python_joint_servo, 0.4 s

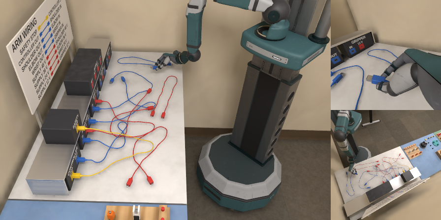R joints 68 76 108 -64 64, 303 -503 855, 72 -32 -62, -41 -91 0, 3, tips 15 34 125, 16 60 126, 7 45 63. Torso joints 797. Base. Camera 1272 588 1814, -52 -54 -66, -73 68 1
arm.servo_j([1.186, 1.323, 1.877, -1.115, 1.125])
arm.gripper.move(0.003)
arm.move_thumb(0.015, 0.034, 0.125)
arm.move_index(0.016, 0.060, 0.126)
arm.move_middle(0.007, 0.045, 0.063)
torso.move(0.797)
base.move(0.000, 0.000, 0.000)

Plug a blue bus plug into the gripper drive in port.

arm.servo_j([1.262, 1.272, 1.932, -1.119, 1.126])
arm.gripper.move(0.000)
arm.move_thumb(0.017, 0.050, 0.119)
arm.move_index(0.019, 0.044, 0.120)
arm.move_middle(0.006, 0.045, 0.063)
